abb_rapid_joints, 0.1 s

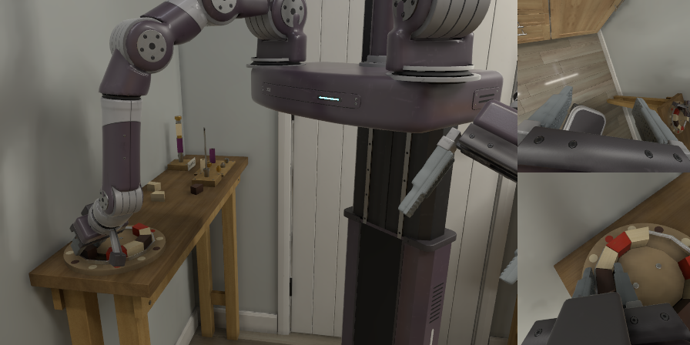R joints -2 83 25 66 83 -47 -9, 466 -339 41, 18 -72 -67, -97 -25 0, 33. L joints 69 10 47 116 81 36 50, 271 375 283, 55 -21 -81, 20 -91 37, 94. Torso joints 943. Base. Camera 637 569 463, -55 -78 -30, -82 57 -1
T_ROB_R: MoveAbsJ [-1.6,82.7,24.7,66.0,83.1,-46.9,-8.9], vmax, fine, tool0;
T_ROB_R: g_MoveTo 32.9;
T_ROB_L: MoveAbsJ [69.3,10.2,47.0,116.0,80.8,36.5,50.3], vmax, fine, tool0;
T_ROB_L: g_MoveTo 94.0;
Set_torso [942.6];
Set_base [0.0,0.0,0.0];

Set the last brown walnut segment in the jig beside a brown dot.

T_ROB_R: MoveAbsJ [-1.2,77.2,26.6,70.6,82.8,-46.9,-6.8], vmax, fine, tool0;
T_ROB_R: g_MoveTo 43.9;
T_ROB_L: MoveAbsJ [69.4,10.2,47.0,116.0,80.8,36.5,50.3], vmax, fine, tool0;
